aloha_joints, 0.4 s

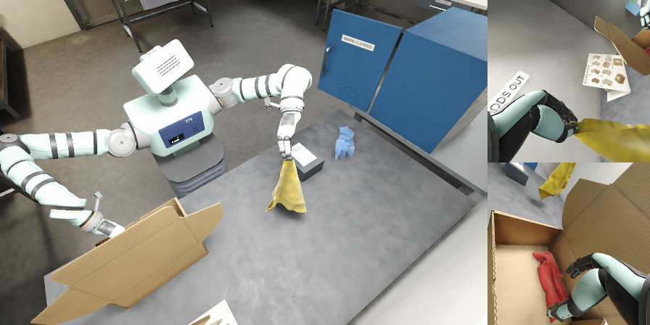R joints 52 123 -45 126 135 -44 -4, 408 -352 172, 0 0 -100, 84 55 0, 59, tips 13 3 105, 18 75 105, 3 75 105. L joints 100 69 -45 92 115 -78 20, 580 158 402, 40 -10 -91, -58 74 -34, 0, tips 12 -35 103, 17 -45 105, 4 -46 104. Torso joints 205. Base. Camera 884 -138 925, -54 28 -79, 54 84 -7
[1.750, 1.200, -0.778, 1.602, 2.001, -1.362, 0.347, 0.00, 0.012, -0.035, 0.103, 0.017, -0.045, 0.105, 0.004, -0.046, 0.104, 0.905, 2.151, -0.792, 2.199, 2.354, -0.767, -0.064, 0.74, 0.013, 0.003, 0.105, 0.018, 0.075, 0.105, 0.003, 0.075, 0.105, 0.205, 0.000, 0.000, 0.000]

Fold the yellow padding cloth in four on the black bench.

[1.750, 1.201, -0.777, 1.603, 2.001, -1.362, 0.346, 0.00, 0.014, -0.040, 0.101, 0.017, -0.040, 0.103, 0.004, -0.046, 0.104, 0.906, 2.153, -0.793, 2.200, 2.355, -0.767, -0.065, 0.74, 0.013, 0.003, 0.105, 0.018, 0.075, 0.106, 0.003, 0.076, 0.105, 0.205, 0.000, 0.000, 0.000]
